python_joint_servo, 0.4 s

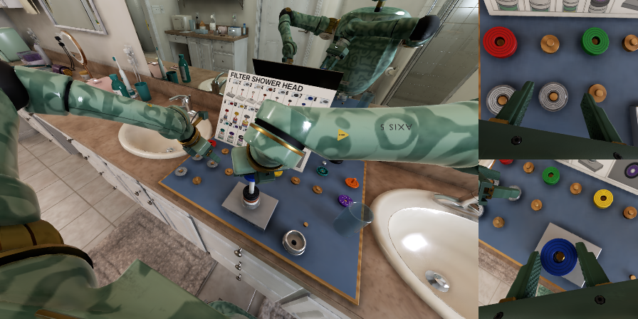R joints 110 3 -93 109 -135 91 50, 413 113 186, 39 26 -88, 55 -83 0, 47. L joints -50 118 35 113 87 -40 -135, 518 316 71, 43 -19 -88, -37 -93 2, 64. Torso joints 296. Base. Camera 157 34 494, 64 29 -71, 42 -91 0
right.servo_j([1.921, 0.045, -1.619, 1.910, -2.354, 1.593, 0.874])
right.gripper.move(0.047)
left.servo_j([-0.880, 2.064, 0.619, 1.980, 1.511, -0.694, -2.361])
left.gripper.move(0.064)
torso.move(0.296)
base.move(0.000, 0.000, 0.000)

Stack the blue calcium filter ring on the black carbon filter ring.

right.servo_j([1.921, 0.045, -1.619, 1.909, -2.354, 1.593, 0.873])
right.gripper.move(0.041)
left.servo_j([-0.899, 2.066, 0.615, 1.975, 1.470, -0.678, -2.335])
